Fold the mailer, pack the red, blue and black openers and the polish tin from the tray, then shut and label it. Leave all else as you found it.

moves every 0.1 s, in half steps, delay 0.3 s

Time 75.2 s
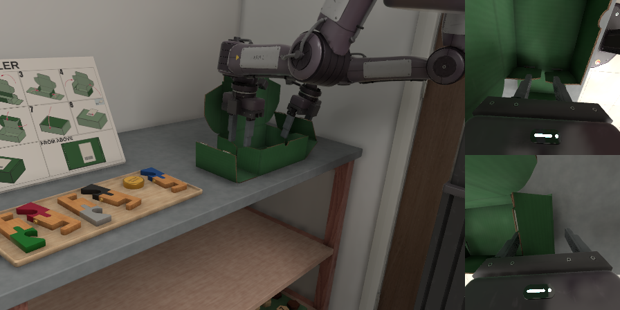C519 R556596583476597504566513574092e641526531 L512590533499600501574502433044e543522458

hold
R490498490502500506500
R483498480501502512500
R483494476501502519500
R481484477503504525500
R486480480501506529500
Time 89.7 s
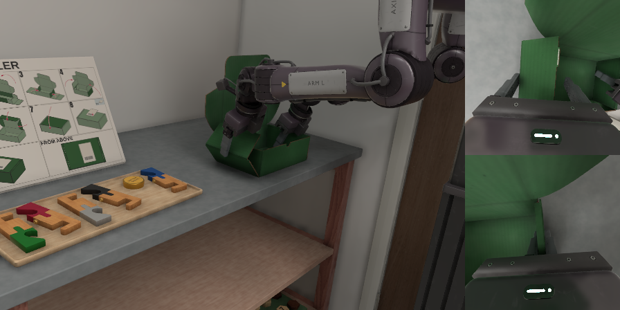C519 R544605578467590530567500574009e645526540 L511590530487587548565471570092e574526438

L520480520514498492500
L516488516508500494500
L510494510
hold
hold
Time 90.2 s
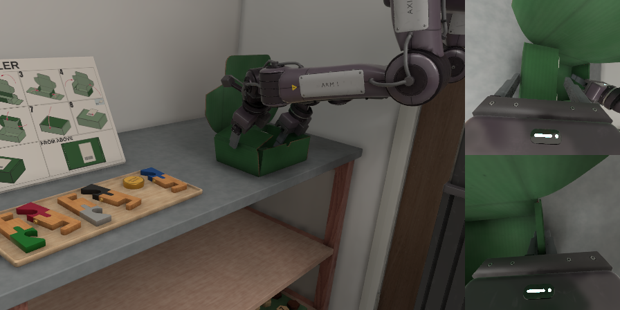C519 R544605578467590530567501574009e645525540 L516583535490576564560453565092e583524440

L502500499500500500482
hold
hold
hold
hold
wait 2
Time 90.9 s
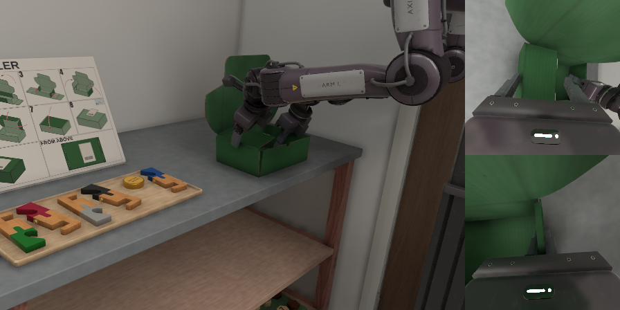C519 R544605578467590530567500574009e645525540 L516583536491576565559452564087e583524441

hold
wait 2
L498516497492500506492
L495530496483500510484
L495534496477502509500
L493532500476504507486
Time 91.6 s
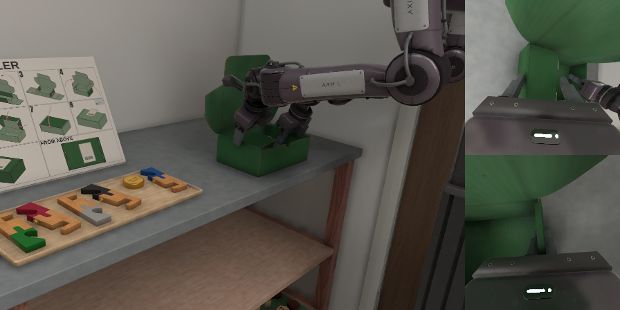C519 R544605578467589530568500574009e645525540 L516583536490576564560453565074e583524441

L492534506473504507500
L491536509470504509497
L491536509468504510500
L491536509470502509495
L490538510476502507500
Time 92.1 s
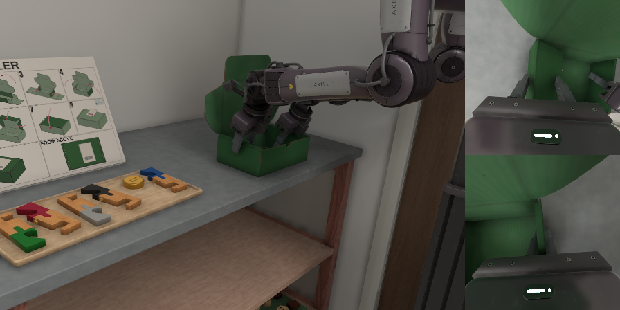C519 R544605578467589530568500573009e644525540 L514593536485588545565474572051e575525439

L488538511481502504496
L489532508485500503500
L492524506490500503493
L493514500
L496508501500500500490
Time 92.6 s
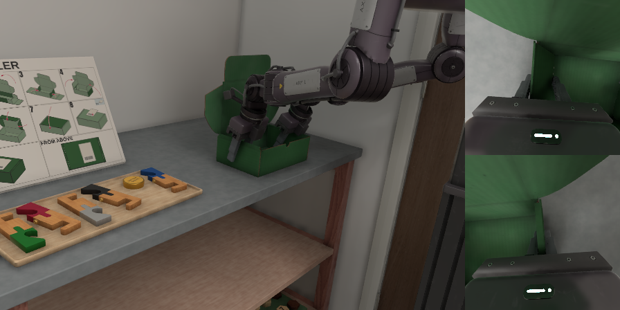C519 R544605578467589530568500573009e645525540 L511602538479595523567497574043e560526446

L496506498501500502464
L498504501
L505502504503500498500
L507502507
L506502505503498498500
